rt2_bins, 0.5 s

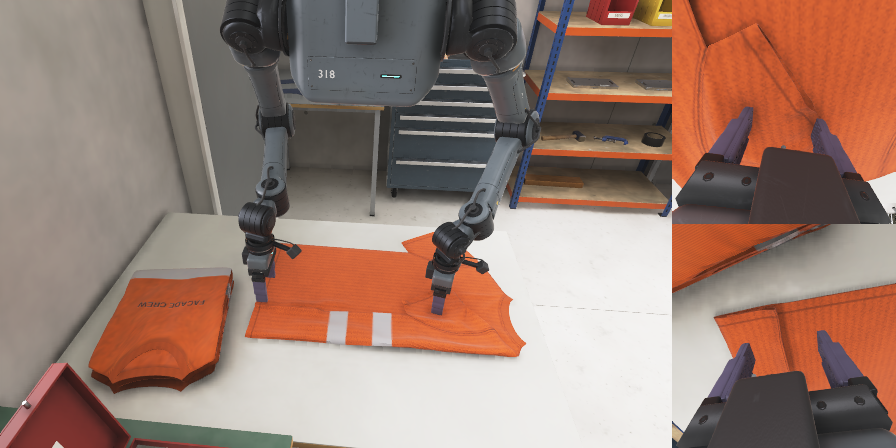R 210 -221 81, 0 0 -100, -100 -4 0, 80. L 135 234 19, -6 1 -100, -97 22 6, 75. Base. Camera 1007 78 869, -80 -12 -58, -14 99 0

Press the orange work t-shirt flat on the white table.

0 128 128 128 128 128 128 39 121 130 127 127 125 128 17 128 128 128
